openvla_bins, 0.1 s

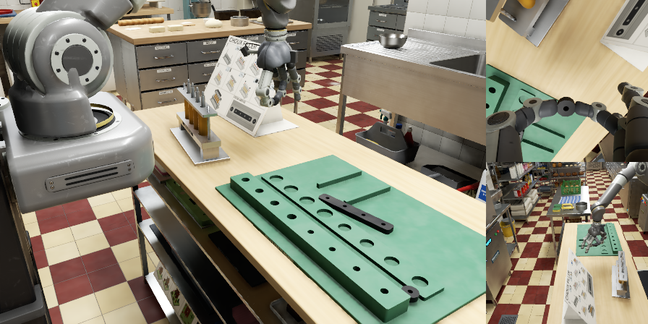R 89 -169 1186, 2 89 46, 52 -40 76, 23, tips 0 -26 158, 30 94 177, 0 21 160, -30 94 176. Base. Camera 1375, 0 -90 -44

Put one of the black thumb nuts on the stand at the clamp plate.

112 116 136 128 123 127 14 128 128 128 128 128 128 128 128 128 128 128 128 128 128 128
